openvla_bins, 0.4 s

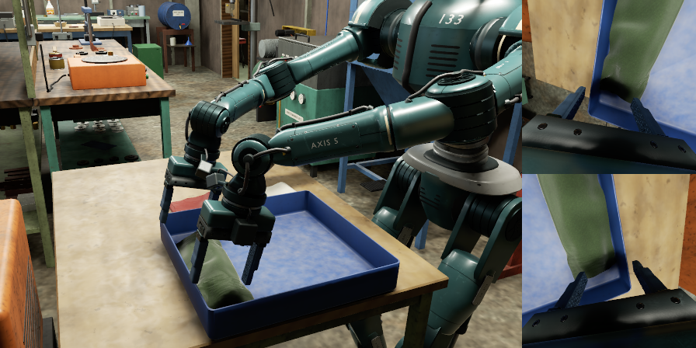R -153 89 962, -26 93 26, -88 -12 -46, 82. L -64 165 774, -26 93 25, 89 13 45, 82. Base. Camera 518, 2 -93 -37

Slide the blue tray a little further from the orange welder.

129 123 126 129 129 126 189 129 122 128 128 128 128 190 128 128 128
